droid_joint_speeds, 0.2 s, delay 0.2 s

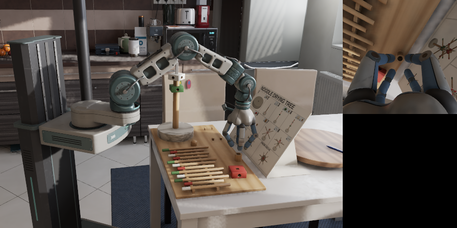R joints 0 -31 49 80 0 52 16, 613 240 841, 0 0 -100, 97 26 0, 41, tips 0 -30 157, 30 0 157, 0 30 157, -30 0 157. Torso joints 583. Base. Camera 816 -1087 1439, -34 88 -34, 93 36 1

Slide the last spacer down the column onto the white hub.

[-0.01, 0.02, 0.07, -0.02, 0.00, -0.05, -0.01, 0.74, 0.000, 0.000, 0.000, 0.000, 0.000, 0.000, 0.000, 0.000, 0.000, 0.000, 0.000, 0.000, 0.000, 0.000, 0.000, 0.00]
